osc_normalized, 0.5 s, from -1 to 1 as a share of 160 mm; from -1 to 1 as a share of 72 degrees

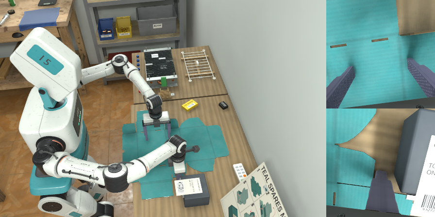R 570 -218 15, 1 0 -100, -1 -100 0, 0. L 499 59 17, 0 1 -100, 100 -1 0, 110. Base. Camera 468 -977 1212, 5 72 -69, 99 -12 -5

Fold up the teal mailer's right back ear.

[0.004, 0.061, -0.007, 0.000, 0.000, 0.000, 1.00, 0.003, -0.001, -0.086, 0.000, 0.000, 0.000, -0.72, 0.000, 0.000, 0.000]
